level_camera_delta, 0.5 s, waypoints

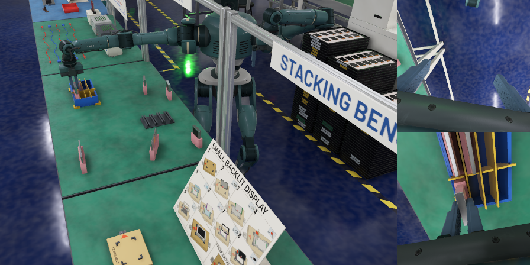R -635 855 1723, 1 100 0, 92 -1 39, 11. L 303 648 1532, 0 100 0, 100 0 3, 110. Base. Camera 960, 0 55 83, 100 0 0

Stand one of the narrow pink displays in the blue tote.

R500513500500500500497 L500500500 B500500500
